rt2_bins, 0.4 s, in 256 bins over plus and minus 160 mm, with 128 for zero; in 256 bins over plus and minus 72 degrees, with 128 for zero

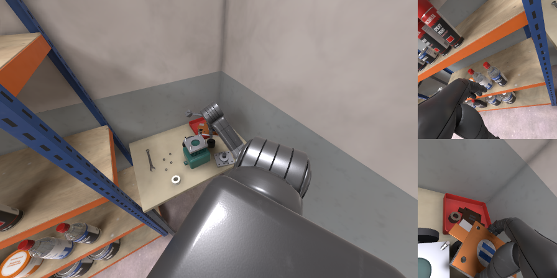R 306 -547 199, -1 -6 -100, 40 -92 5, 90, tips 15 -7 125, 23 98 125, 6 98 126, -10 43 56, -22 42 51. L 329 198 143, 0 0 -100, -100 8 0, 96, tips 15 12 123, 21 -106 124, 4 -106 125, -13 -107 122, -28 -104 102. Base. Head -58 47. Camera 32 -70 716, 36 -57 -74, -85 -53 0

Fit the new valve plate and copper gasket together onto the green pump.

0 144 161 140 128 129 158 56 128 128 128 128 128 128 128 128 128 128 128 128 128 128 128 128 128 128 128 128 128 0 128 128 128 128 128 128 128 128 128 128 128 128 128 128 128 128 128 128 128 128
